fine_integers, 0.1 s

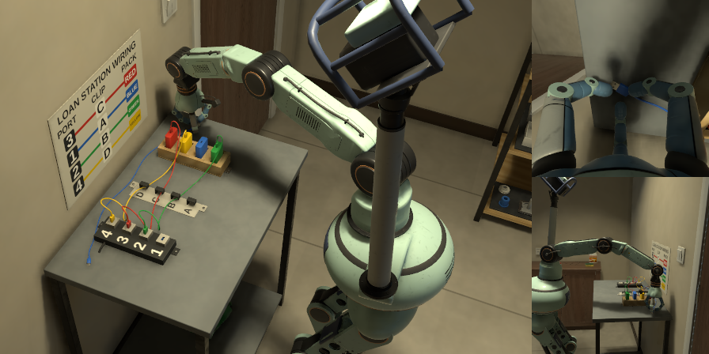R 607 -272 13, -8 -12 -99, 47 87 -14, 26, tips 0 -21 133, 18 11 132, -18 11 132. Base. Camera -125 1218 1435, 22 -68 -70, -93 -36 5
60684,-27177,1285,-7600,-29920,2109,2584,0,-2084,13285,1833,1058,13245,-1781,1066,13243,0,0,0

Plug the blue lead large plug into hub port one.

60328,-27222,385,-7510,-29954,2114,2615,0,-2078,13291,1774,1001,13245,-1799,1087,13257,1,-4,1
